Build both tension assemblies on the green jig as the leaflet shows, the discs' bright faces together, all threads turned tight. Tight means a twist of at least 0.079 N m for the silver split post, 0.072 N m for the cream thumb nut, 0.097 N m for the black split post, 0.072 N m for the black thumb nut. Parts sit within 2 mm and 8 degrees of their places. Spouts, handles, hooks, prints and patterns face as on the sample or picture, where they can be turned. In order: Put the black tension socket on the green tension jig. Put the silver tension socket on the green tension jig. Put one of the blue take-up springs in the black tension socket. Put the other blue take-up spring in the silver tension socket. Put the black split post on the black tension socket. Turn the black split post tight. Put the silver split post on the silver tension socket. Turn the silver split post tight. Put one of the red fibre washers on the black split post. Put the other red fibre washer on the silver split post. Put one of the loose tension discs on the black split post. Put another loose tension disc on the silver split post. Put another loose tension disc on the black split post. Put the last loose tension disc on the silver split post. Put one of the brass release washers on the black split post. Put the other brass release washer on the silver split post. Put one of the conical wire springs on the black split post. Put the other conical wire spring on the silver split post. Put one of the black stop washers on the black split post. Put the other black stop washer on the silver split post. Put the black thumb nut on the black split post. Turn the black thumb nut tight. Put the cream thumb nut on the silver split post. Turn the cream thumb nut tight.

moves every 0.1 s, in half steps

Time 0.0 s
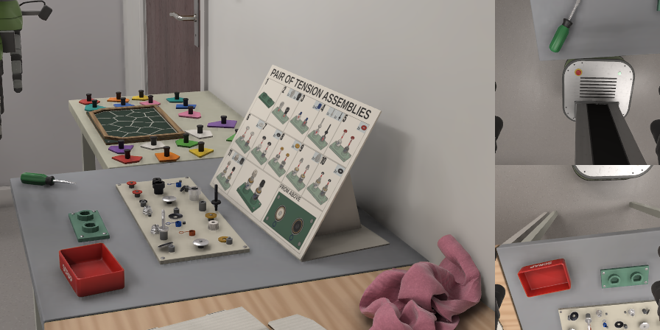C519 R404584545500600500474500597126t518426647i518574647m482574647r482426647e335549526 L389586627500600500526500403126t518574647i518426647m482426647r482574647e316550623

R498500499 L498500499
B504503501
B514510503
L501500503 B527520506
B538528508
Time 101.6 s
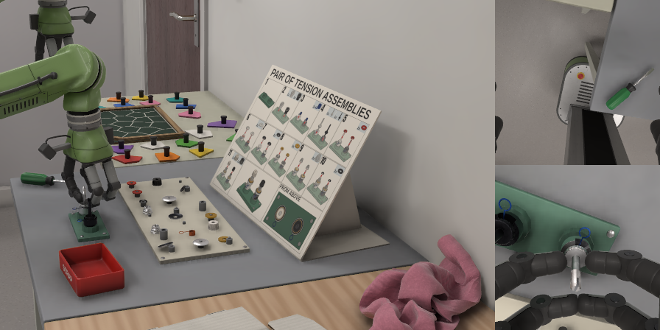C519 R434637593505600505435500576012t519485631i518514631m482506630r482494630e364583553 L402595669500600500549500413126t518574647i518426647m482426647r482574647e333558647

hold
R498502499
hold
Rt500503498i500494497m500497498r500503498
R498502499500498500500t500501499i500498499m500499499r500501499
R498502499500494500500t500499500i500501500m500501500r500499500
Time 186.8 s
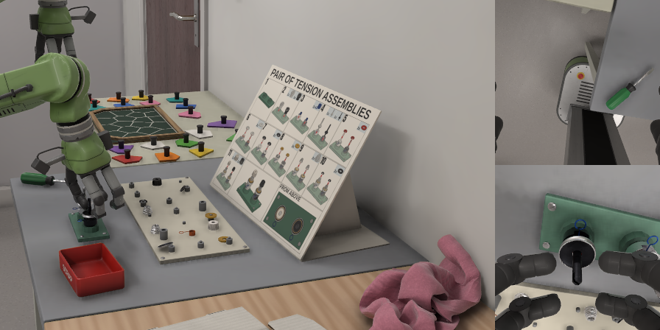C519 R440634580520597514442500582029t518478630i518523630m482522630r482479630e354583550 L402595669500600500549500413126t518574647i518426647m482426647r482574647e333558647

R498486499
R500474500
R501466498500504500500
R506468494498510499500
R513474489497518498500
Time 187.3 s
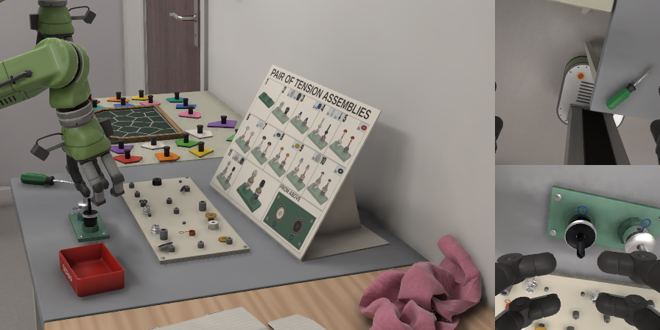C519 R441628579521597512447501585028t518478630i518522630m482522630r482478630e355582551 L402595669500600500549500413126t518574647i518426647m482426647r482574647e333558647

R524486484493526496500
R531494479493536493500
R537500474494546491500
R541500471493550489500
R545500469492552486500
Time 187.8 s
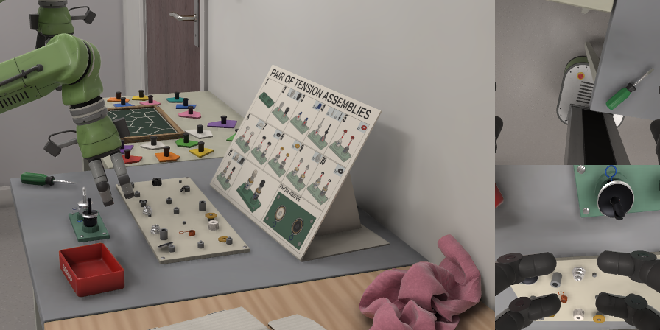C519 R451627572530595496482510598028t518478630i518522630m482522630r482478630e360583552 L402595669500600500549500413126t518574647i518426647m482426647r482574647e333558647

R545498469493552484500
R545500469495552481500
R545500469495552478500
R545502469496550476500
R545502469500550474500
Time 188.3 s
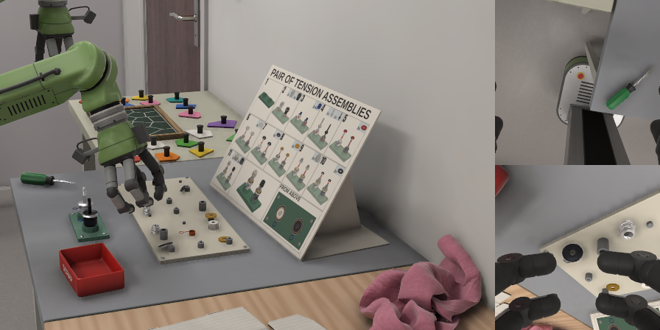C519 R464627563540588476530512595028t518478630i518522630m482522630r482478630e366584554 L402595669500600500549500413126t518574647i518426647m482426647r482574647e333558647

R542512470501548472500
R539522470501544472500
R534530476500536477500
R526534481501528479500
R517526487500518484500
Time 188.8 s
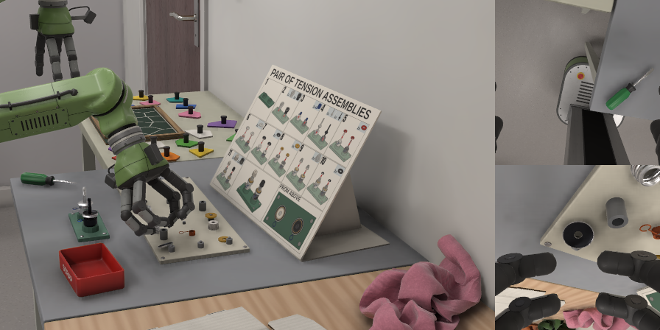C519 R473634556547579462561502579028t518478630i518522630m482522630r482478630e371585555 L402595669500600500549500413126t518574647i518426647m482426647r482574647e333558647

R509516494501512491500
R502508497500506496500
hold
hold
hold
R499500497501498503500
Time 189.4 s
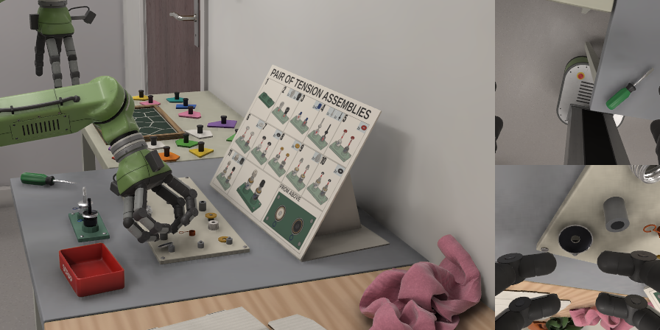C519 R474635556548578460564500577028t518478630i518522630m482522630r482478630e371586556 L402595669500600500549500413126t518574647i518426647m482426647r482574647e333558647

R502502497502498504500
R501508498502498504500
R498512499
R498514499
R498514499
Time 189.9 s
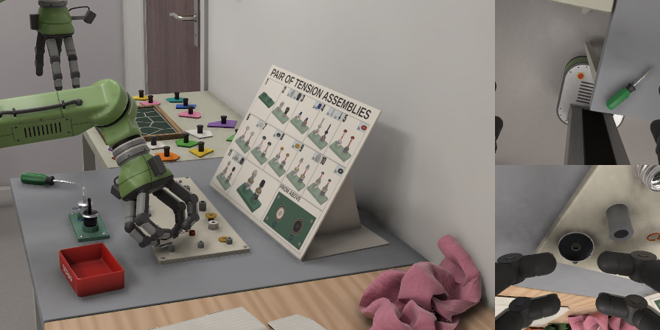C519 R475638555547580462563501578028t518478630i518522630m482522630r482478630e372586556 L402595669499600500549500413126t518574647i518426647m482426647r482574647e333558647

R498510499
R498506499
R498502499
hold
hold
Rt500505500i500495500m500495500r500505500
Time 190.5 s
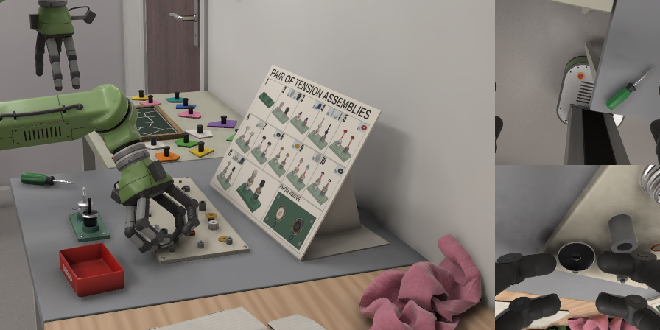C519 R475639555547580462563501578028t518478630i518522630m482522630r482478630e372586556 L402595669499600500549500413126t518574647i518426647m482426647r482574647e333558647

hold
Ri500495500m500495500r500505500
Rt500498500i500498500m500495500r500505500
Ri500501500m500495500r500505500
Ri500501500m500495500r500505500
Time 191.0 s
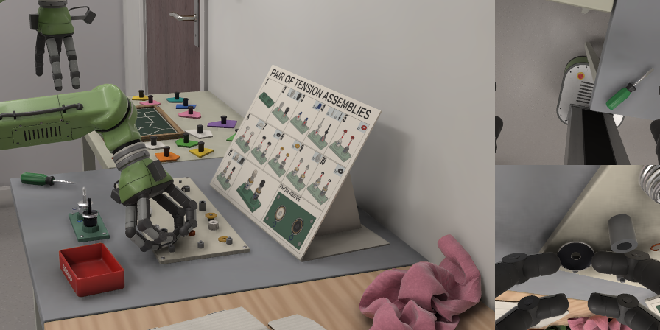C519 R475639555547580462563501578022t518480630i518518631m482515631r482486630e372586556 L402595669500600500549500413126t518574647i518426647m482426647r482574647e333558647

Rm500495500r500505500
Rm500495500r500505500
Rm500495500r500505500
Rm500495500r500505500
Rt500502500i500499500m500498500r500502500
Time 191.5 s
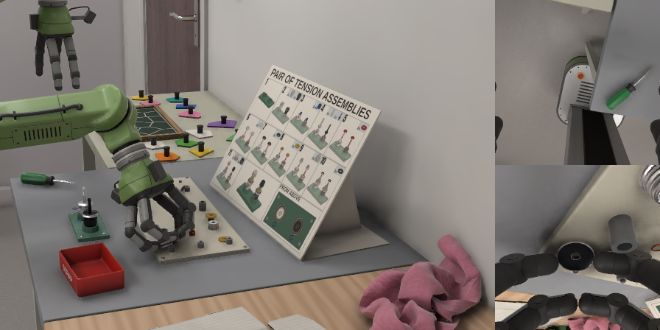C519 R475639555547580462563501578024t518479630i518519631m482507631r482493631e372586556 L402595669500600500549500413126t518574647i518426647m482426647r482574647e333558647

Rt500505499i500495498m500497498r500503498
Rt500505500i500498500m500497500r500503500
Rt500502500m500499500r500501500
Rt500503499i500497499m500496498r500504498
Rt500503499i500495498
Rt500504499i500494498m500495497r500505497
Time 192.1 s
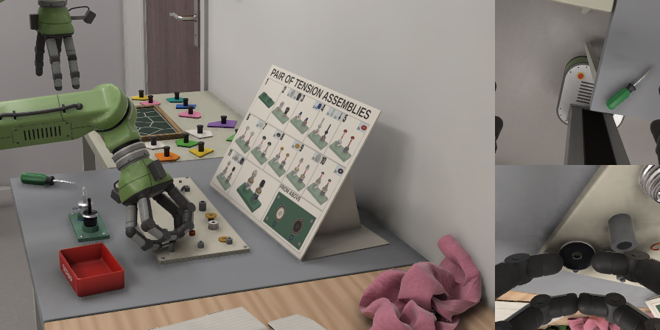C519 R475639555547580462563501578019t518483631i518518631m482506631r482494631e372586556 L402595669500600500549500413126t518574647i518426647m482426647r482574647e333558647

hold
Ri500495498
hold
hold
R498498499
R497494501
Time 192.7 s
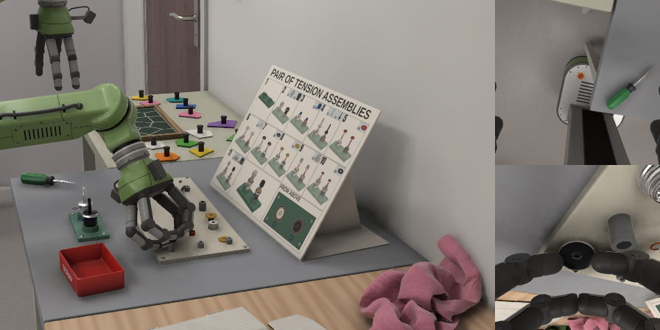C519 R475639555547580462563501578019t518483631i518518631m482506630r482494630e372586556 L402595669500600500549500413126t518574647i518426647m482426647r482574647e333558647

R496486502
R491478506502500501500t500504498r500504498
R477470514505502503500i500496499
R466464524507502507500
R453462535510504511500m500496498
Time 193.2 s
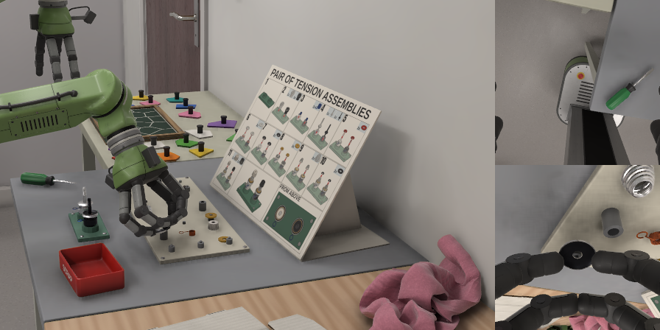C519 R472634558545581463563500577019t518483631i518518631m482506630r482494630e370585555 L402595668499600500549500413126t518574647i518426647m482426647r482574647e333558647

R443462543512504512500t500503498
R431468551512504515500
R426474556514506516500
R423480556515506518500i500494497
R423488556515506518500m500495498r500505498
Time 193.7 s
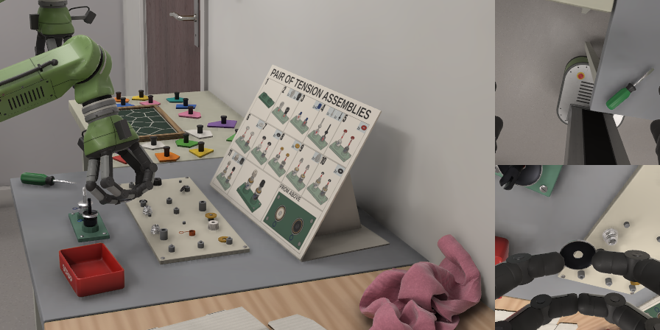C519 R453626572532590472566499575019t518483631i518518632m482506630r482494630e366584554 L402595669499600500549500413126t518574647i518426647m482426647r482574647e333558647

R426494556515506518500
R431498551514506516500t500504498
R441498543512506515500
R453500535509504512500
R469500523506502509500
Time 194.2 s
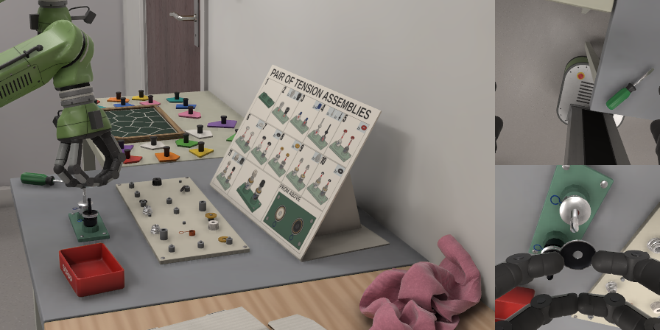C519 R438625584520596480570500572019t518483631i518518631m482506631r482494631e363583553 L402595669499600500549500413126t518574647i518426647m482426647r482574647e333558647

R479502515506502506500i500495498m500496498r500504498
Rt500503499
hold
hold
R498500499t500503498
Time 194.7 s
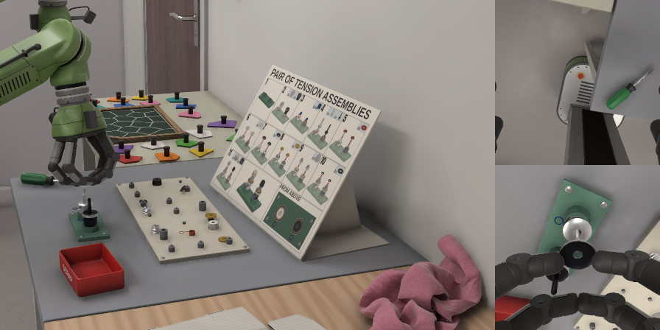C519 R434626587517597483571500571019t518483631i518518631m482506631r482494631e363583553 L402595669499600500549500413126t518574647i518426647m482426647r482574647e333558647

R498502499
R498504499
hold
R498502499
R498504499
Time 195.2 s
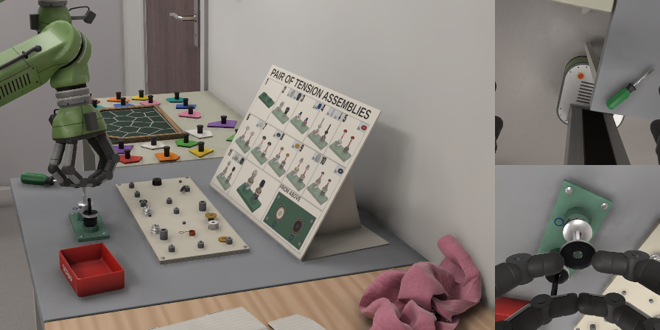C519 R434627587517597483571500571019t518483631i518518631m482506631r482494631e363584553 L402595669499600500549500413126t518574647i518426647m482426647r482574647e333558647

R498506499
R498504499
R498502499
hold
hold
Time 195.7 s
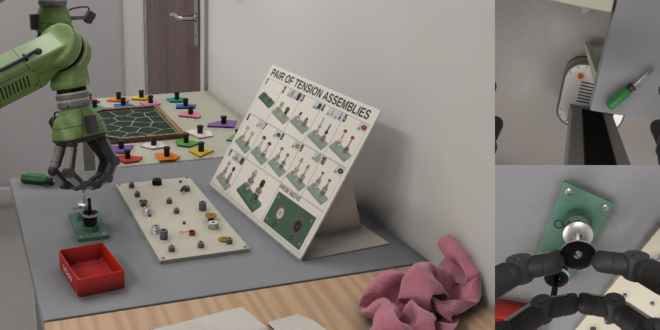C519 R434628586517597483571500571019t518483631i518518631m482506631r482494631e363584553 L402595669499600500549500413126t518574647i518426647m482426647r482574647e333558647

hold
R498502499
R498504499
R498508499
R498512499
R498516499
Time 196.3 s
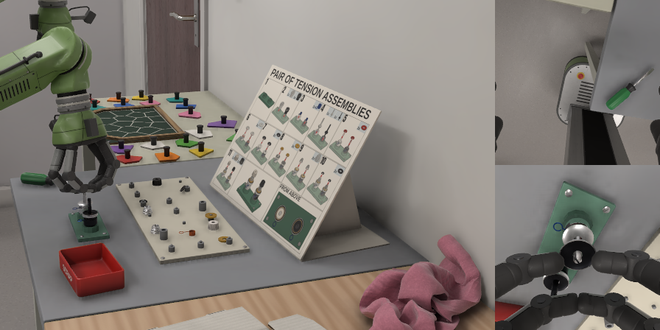C519 R434630586517597483571500571019t518483631i518518631m482506631r482494631e362584553 L402595669500600500549500413126t518574647i518426647m482426647r482574647e333558647

R498518499
R498518499
R498516499
R498510499
R498506499
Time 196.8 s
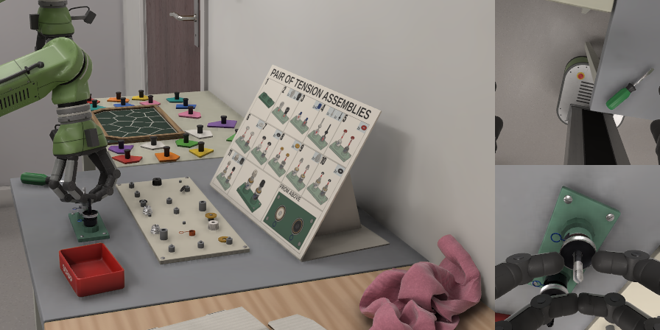C519 R434634586517597483571500571019t518483631i518518631m482506631r482494631e362585552 L402595669500600500549500413126t518574647i518426647m482426647r482574647e333558647

hold
hold
hold
hold
hold
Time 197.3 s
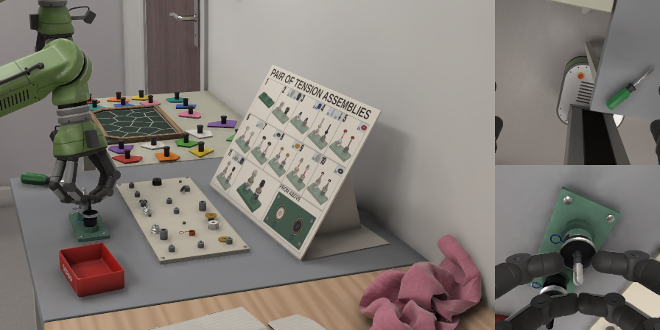C519 R434634586517597483571500571019t518483631i518518631m482506631r482494631e362585552 L402595669500600500549500413126t518574647i518426647m482426647r482574647e333558647

Rt500501499i500498499m500498499r500502499
Rt500499500i500499500m500499500r500501500
Ri500501500m500501500r500499500
Rt500498500i500502500m500502500r500498500
Rt500497500i500505500m500506499r500494499
Rt500493500i500508499m500514499r500486499
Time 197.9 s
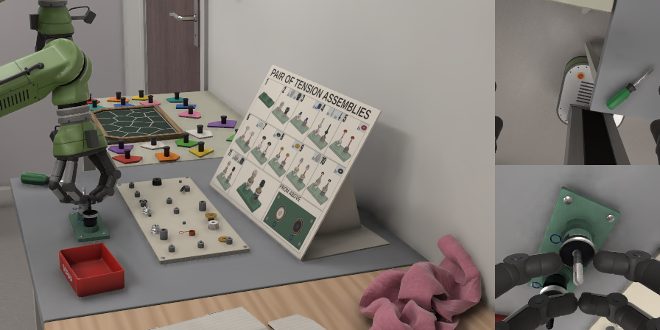C519 R434634586517597483571500571022t518482631i518519631m482508631r482492631e362585552 L402595669500600500549500413126t518574647i518426647m482426647r482574647e333558647

Rt500497500i500505500
Ri500501500
Rt500502500i500497500
Rm500501500
R498496499
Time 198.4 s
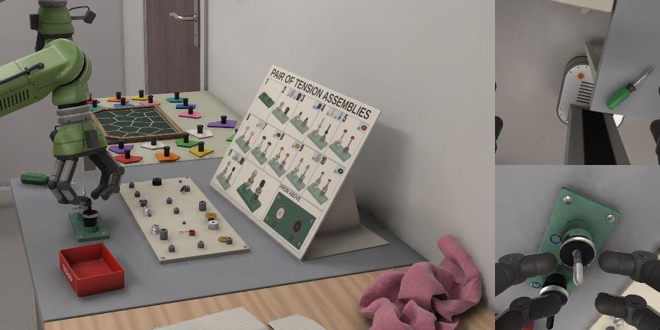C519 R434634586517597483571500571028t518479631i518523631m482521630r482479630e362585552 L402595669500600500549500413126t518574647i518426647m482426647r482574647e333558647

R498490499
R500480500i500499500
R500470500
R507470500
R522480499
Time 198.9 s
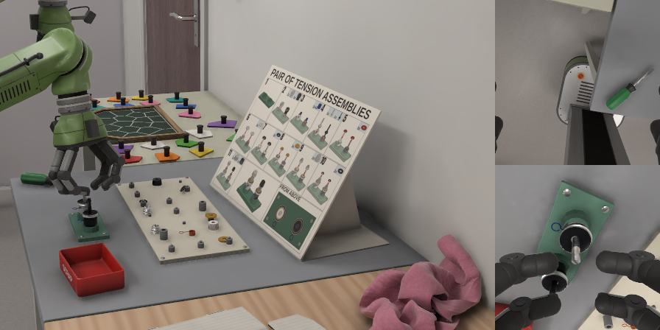C519 R435630586517597483570500571026t518479631i518521631m482521630r482479630e363584553 L402595669499600500549500413126t518574647i518426647m482426647r482574647e333558647

R543490498
R566496500500502500500
R584498500
R600498501
R609500499500502500500
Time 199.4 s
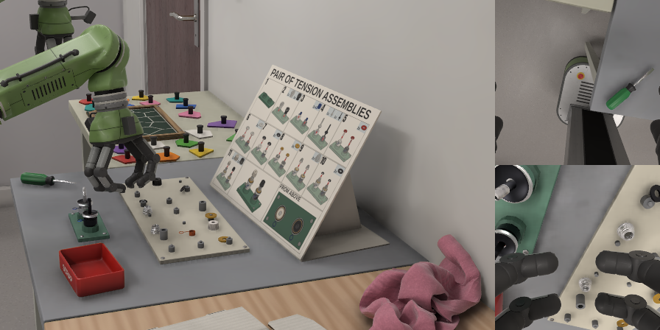C519 R453628586516597483571500570026t518479631i518521631m482521630r482479630e377583561 L402595669500600500549500413126t518574647i518426647m482426647r482574647e333558647

R611500498
R610506500499502497500
R608516500
R596528500501502498500
R580534500
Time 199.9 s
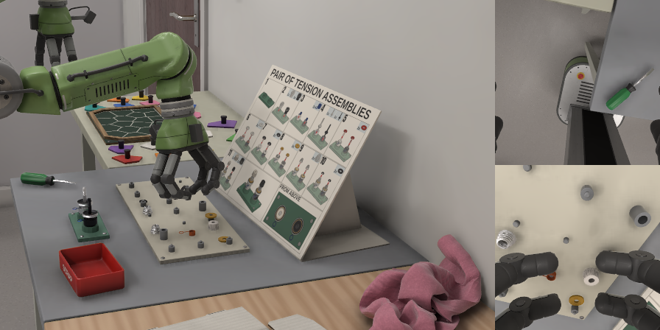C519 R482632586515597482573501569026t518479631i518521631m482521630r482479630e401575568 L402595669500600500549500413126t518574647i518426647m482426647r482574647e333558647

R559532499502502497500
R538522500
R519512500
hold
hold
